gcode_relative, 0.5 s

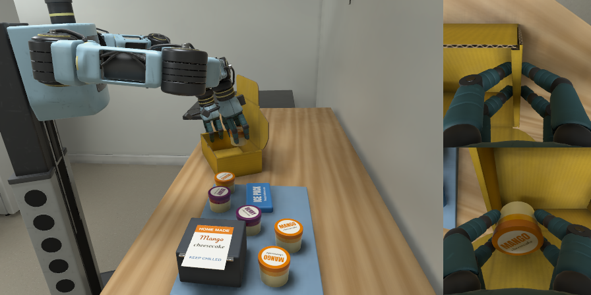R 514 -62 127, 26 1 -97, -4 100 0, 40, tips 19 -28 131, 19 29 131, -19 29 131, -19 -28 131. L 475 126 62, 18 1 -98, -3 100 0, 4, tips 19 10 131, 19 -11 131, -19 -11 131, -19 10 131. Base. Camera 258 -965 474, 20 90 -38, 97 -24 -6

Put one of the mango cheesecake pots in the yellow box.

T1 G91 G1 X11.7 Y19.7 Z-15.0 A0.0 B0.0 C0.0 S25.5
T2 G91 G1 X-0.2 Y-0.1 Z2.6 A0.0 B0.0 C0.0 S4.5
T2 M100 (thumb) 0.0 9.5 3.5
T2 M100 (index) 0.0 -14.8 5.8
T2 M100 (middle) 0.0 -13.9 5.8
T2 M100 (ring) 0.0 14.6 5.7
